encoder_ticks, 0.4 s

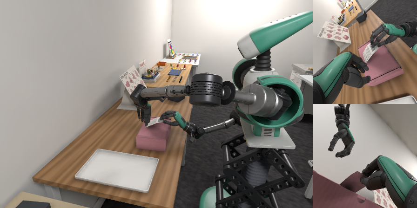R joints 3 9 -42 100 58 48 -64, 504 -15 908, 98 0 -18, 18 0 98, 0, tips 16 41 123, 21 51 125, 4 53 125, -12 52 121, -27 49 110. L joints 119 35 -126 80 -32 51 115, 557 110 950, -1 0 -100, -13 99 1, 15, tips 15 -32 125, 21 -62 125, 4 -62 126, -12 -62 121, -28 -65 109. Torso joints 242. Base. Camera 294 954 1437, 23 -89 -40, -97 -25 1
2086,2153,1576,3181,2708,2597,1317,0,16,41,123,21,51,125,4,53,125,-12,52,121,-27,49,110,3406,2452,609,2955,1683,2630,3356,15,15,-32,125,21,-62,125,4,-62,126,-12,-62,121,-28,-65,109,242,0,0,2048

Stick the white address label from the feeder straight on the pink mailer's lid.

2055,2144,1586,3195,2744,2567,1282,0,15,49,120,20,44,122,4,49,123,-12,52,121,-27,49,110,3405,2451,609,2954,1683,2629,3356,15,15,-32,125,21,-62,126,4,-62,125,-12,-63,121,-28,-64,109,242,0,0,2048
